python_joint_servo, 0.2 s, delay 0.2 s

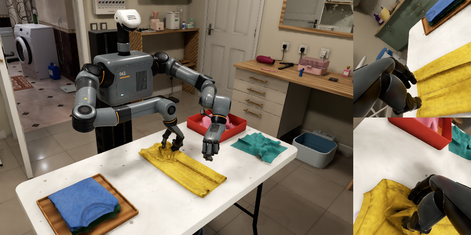R joints 59 47 -69 123 67 -76 15, 428 -12 39, -13 -36 -92, 31 87 -38, 39, tips 17 19 124, 26 75 125, 6 75 125, -13 40 67. L joints 65 35 -54 81 78 -57 -22, 678 -5 113, 14 0 -99, -34 94 -5, 30, tips 17 -24 124, 26 -70 124, 6 -70 125, -13 -40 67. Torso joints 539. Base. Camera 1250 -775 735, -64 63 -43, 69 73 4
right.servo_j([1.024, 0.820, -1.210, 2.146, 1.166, -1.323, 0.268])
right.gripper.move(0.039)
right.move_thumb(0.017, 0.019, 0.124)
right.move_index(0.026, 0.075, 0.125)
right.move_middle(0.006, 0.075, 0.125)
right.move_ring(-0.013, 0.040, 0.067)
left.servo_j([1.135, 0.617, -0.945, 1.412, 1.361, -1.001, -0.384])
left.gripper.move(0.030)
left.move_thumb(0.017, -0.024, 0.124)
left.move_index(0.026, -0.070, 0.124)
left.move_middle(0.006, -0.070, 0.125)
left.move_ring(-0.013, -0.040, 0.067)
torso.move(0.539)
base.move(0.000, 0.000, 0.000)

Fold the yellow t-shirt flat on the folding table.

right.servo_j([1.017, 0.831, -1.211, 2.154, 1.162, -1.317, 0.263])
right.gripper.move(0.007)
right.move_thumb(0.018, 0.041, 0.119)
right.move_index(0.025, 0.064, 0.123)
right.move_middle(0.006, 0.064, 0.122)
right.move_ring(-0.013, 0.040, 0.063)
left.move_index(0.025, -0.069, 0.124)
left.move_middle(0.006, -0.070, 0.124)
left.move_ring(-0.013, -0.040, 0.066)
